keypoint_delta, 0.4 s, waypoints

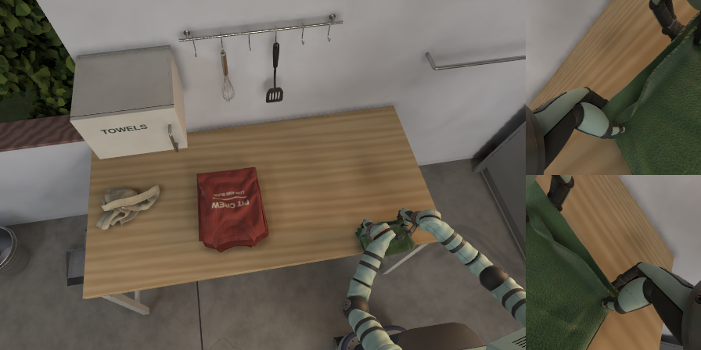R 602 1493 546, 5 99 -15, -32 16 93, 5, tips 13 30 105, 18 47 106, 4 47 105. L 445 1495 499, 3 99 -16, 22 -17 -96, 6, tips 12 -29 105, 17 -47 106, 4 -47 106. Base. Camera 2335, 0 89 46, 100 0 0

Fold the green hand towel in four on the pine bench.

R498499504505499490496502517t499495499i500509498m500508500 L499499504502499492497501516t500504498i500492498m500491499 B500500500
